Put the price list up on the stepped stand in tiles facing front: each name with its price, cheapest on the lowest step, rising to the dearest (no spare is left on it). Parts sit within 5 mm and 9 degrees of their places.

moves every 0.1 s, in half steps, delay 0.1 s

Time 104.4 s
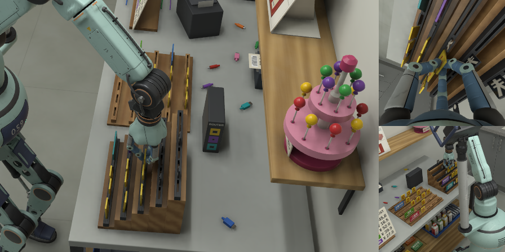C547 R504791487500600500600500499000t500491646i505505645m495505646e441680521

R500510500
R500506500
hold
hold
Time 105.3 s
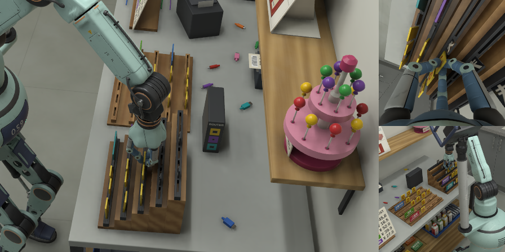C547 R504793487500600500600500499003t500489647i506506646m494505646e442681521

R500494500t500487499i511506500m488506500
R500480500t500487500i511505501
R499462504t500492501i510504502
R497448526m495502500
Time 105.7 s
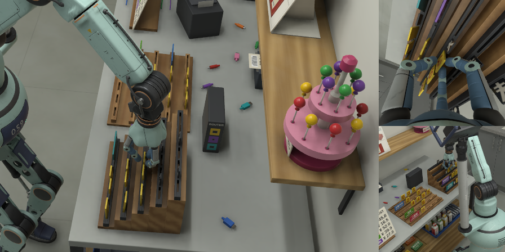C547 R504790487500600500600500499025t500476646i516510646m484510646e440679522

R497448553500502500500t500501500
R496470580
R495496597
R495512604
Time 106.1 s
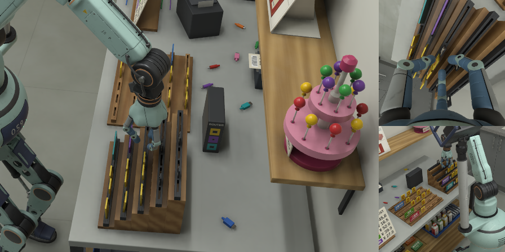C547 R503781500500600500600500498030t500477646i519511647m480512646e435673530

R493516604m500500501
R493516604
R493516606
R493516604
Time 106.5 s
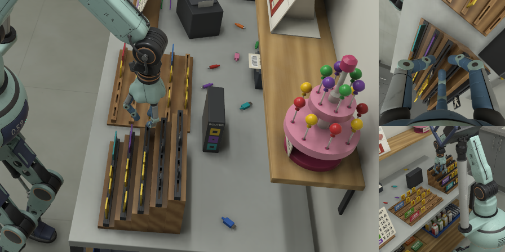C547 R502785523500600500600500498030t500477646i519511647m480512647e433671538

R493516604
R493516604502502499500
R495516604
R494516602
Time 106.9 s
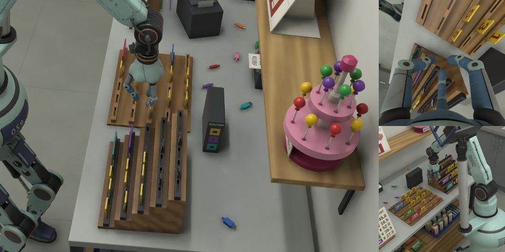C547 R500788546500600499600500497030t500477646i519511647m480512647e434670546

R494516602
R493516604
R493516604
R493516604
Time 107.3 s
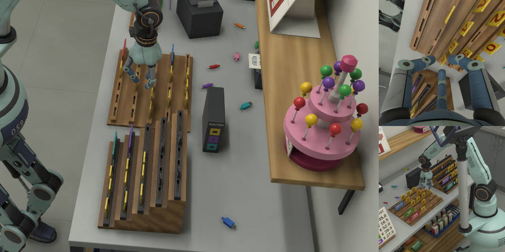C547 R499792568500600499600500497030t500477646i519511647m480512647e436672554

R494514602
R493516604
R493516604502502499500
R492516602
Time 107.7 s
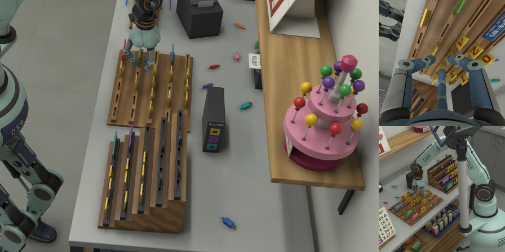C547 R497795591500600499600500497030t500477646i519511647m480512647e439675564

R492516602
R493518600
R493522590
R494526560
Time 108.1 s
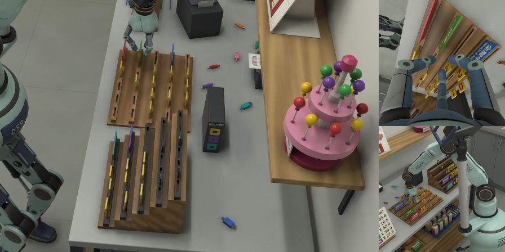C547 R496799612500600499600499496030t500477646i519511647m480512647e443681575

R498526528
R501518510
R501510504
hold
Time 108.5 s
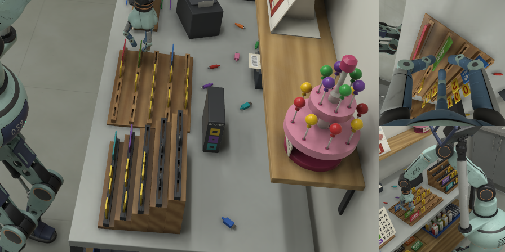C547 R496804619501600500600499496030t500477646i519511647m480512647e444684578

R500502500
hold
hold
R499510498501500502500t500504500i495497500m505497500
R498520499
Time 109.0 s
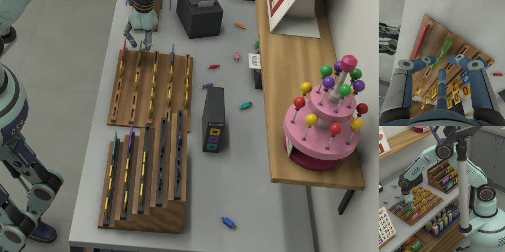C547 R496804619501600500600499496030t500477646i519511647m480512647e445684579

R500526500t500504500
R500526500t500504500i495497499m505497499
R500520500t500504500i495497499m505497499
R500514500t500504500i495497500m505497500
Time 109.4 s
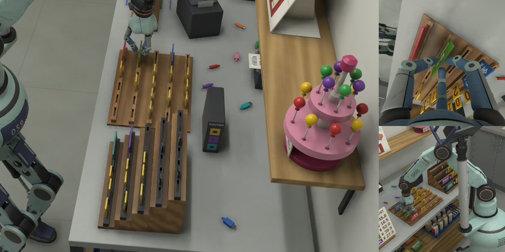C547 R495810619500600500600500496017t500482646i514508647m486508647e447687580

Rt500504500m504497500
Rt500504500i496498500m504497500
Rt500504500i496497500m505497500
Rt500505500i495497500
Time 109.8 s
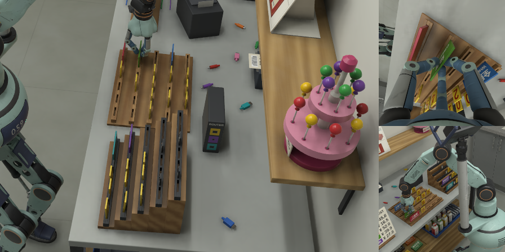C547 R495811619500600500600500496007t500487647i509506647m491505647e447687580

Rt500499500i500499500m505497500
R500498500t500510495i488492492m512492492
R500494500t500520488i476485480m524485480
R500478500t500528481i468481469m531482468
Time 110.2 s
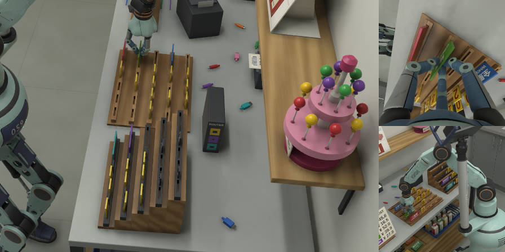C547 R495810619500600500600500496001t500488647i507504646m495504647e447687580

R499460498m530482470
R501440481t500527482i469482471
R503428460
R507434431
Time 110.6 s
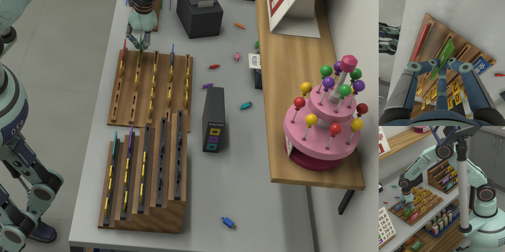C547 R496800616500600500600500496000t500490646i506503645m496503645e442680575

R509452410
R510470397
R509482395
R511486393500498500500
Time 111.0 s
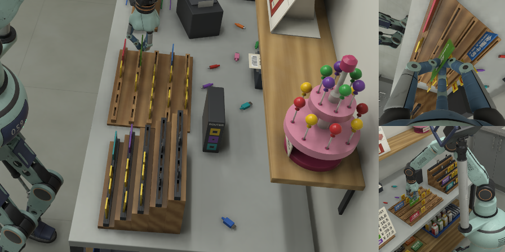C547 R497791596500600501600500496000t500490646i506503645m496503645e437674563

R509488395
R511486393
R509488395
R509488395
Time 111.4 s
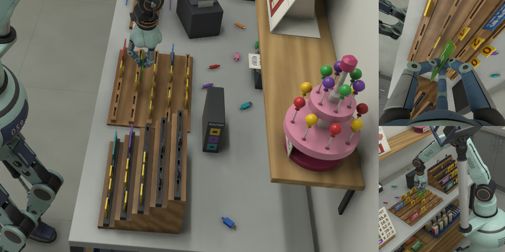C547 R499788573500600502600500497000t500490646i506503645m496503645e434671553

R509486393
R511486393498498501500
R511488393
R511486393
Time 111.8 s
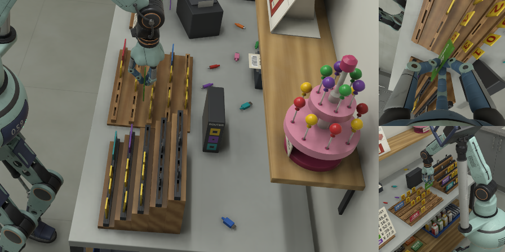C547 R501785551500600502600500498000t500490646i506503645m496503645e433670545

R509486393498500501500
R509488393
R509488393
R509496402
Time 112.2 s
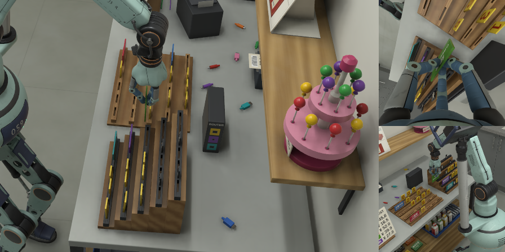C547 R503782527499600502600501498000t500490646i506503645m496503645e433671538

R507506417
R505516451
R503520480
R501518498
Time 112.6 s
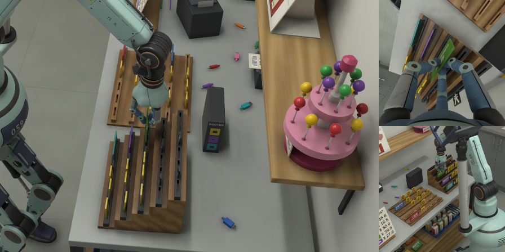C547 R505784513499600502600501498000t500490646i506503645m496503645e436674533

R500512500
hold
R500502500
hold
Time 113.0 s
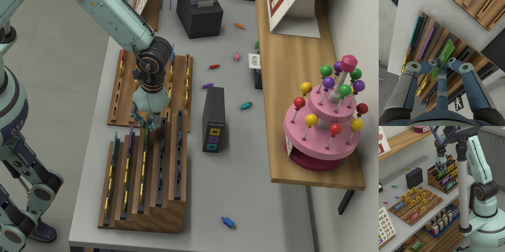C547 R505786512499600501600501498000t500490646i506503645m496503645e437674533

hold
hold
R502504499500502500500
R502510501500506500500
R502516501
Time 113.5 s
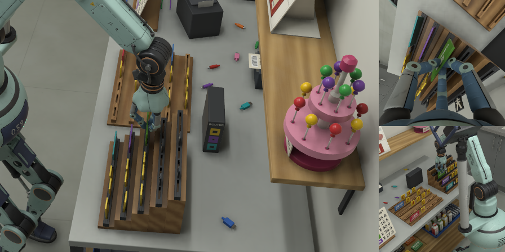C547 R505788512499600501600501496000t500490646i506503645m496503645e438675533

R502518499
R500518500
R500518500
R500516500m530482471
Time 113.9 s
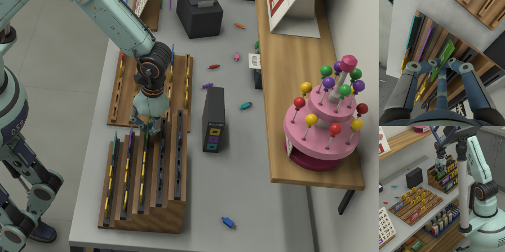C547 R505791512500600501600501495000t500490646i506503645m496503646e440676532

R499516504
hold
hold
R500500500t500520488i475486480m524485480
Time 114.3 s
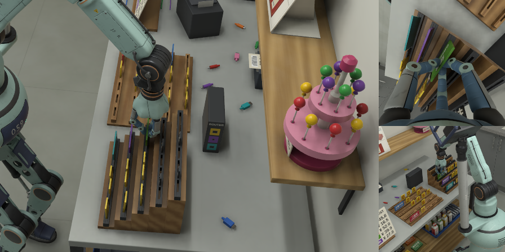C547 R505793512499600501600501495000t500489646i506503645m496503646e440676532

Rt500507496i491495494m509495494
Rt500499500i501500500m499500500
Rt500497500i503501500m497501500
R500498500t500495500i504502500m496502500
R500494500t500487500i511506500m487507500
R500478500t500486500i511506500m487507500
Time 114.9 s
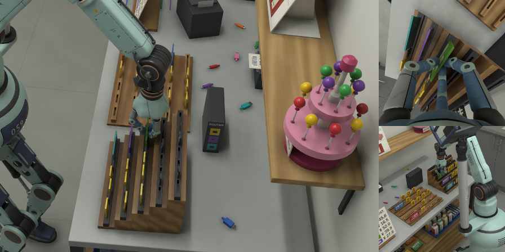C547 R505792512499600501600501495007t500485646i509505646m492505646e440676532

R499460504t500494501i509505501
R492448529i505503501
R482450559
R476474584m499500501
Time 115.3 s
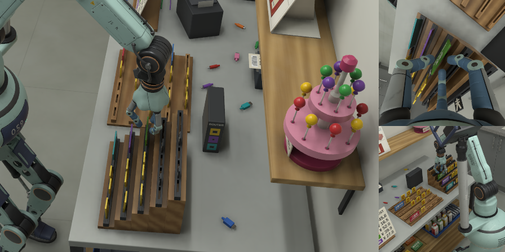C547 R504784517500600501600500495030t500476647i519511646m481512646e434671536

R473502600
R471518602
R472520604
R470520606
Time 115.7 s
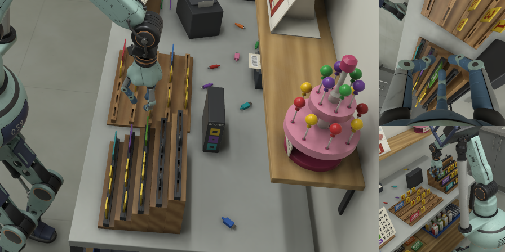C547 R498784538500600500600500495030t500477647i520511647m480512647e429668543

R470518604
R470518604
R471518602
R470520604
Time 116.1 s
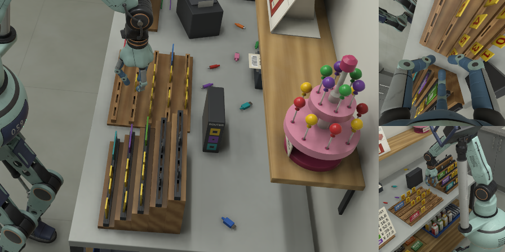C547 R491788560500600500600500495030t500477647i520511647m480512647e428667550

R470520606502498499500
R470520604
R471522602
R471534596
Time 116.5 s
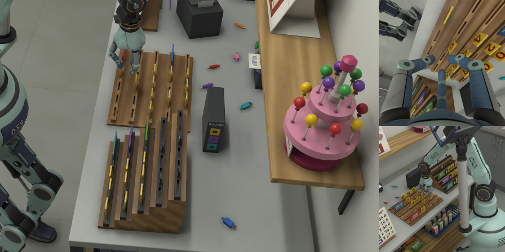C547 R485792583500600500600500496030t500477647i520511647m480512647e430669558

R476546584
R485546550
R495538520
R499524504
